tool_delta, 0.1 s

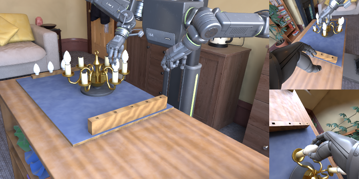R -71 323 1041, -10 100 -1, -42 -5 -91, 22, tips 12 22 104, 21 57 105, 4 56 105, -9 36 47, -19 35 43. L 160 272 847, 17 90 40, 99 -14 -9, 37, tips 12 -14 105, 20 -64 106, 5 -64 106, -9 -34 55, -18 -33 50. Base. Camera 521, 2 40 92, 100 -4 0

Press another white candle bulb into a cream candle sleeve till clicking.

R501500506500500500484t506538479i496478492m500478489r500500500l500500499 L500500500500500500500t500500500r500500499l500500500 B500500500
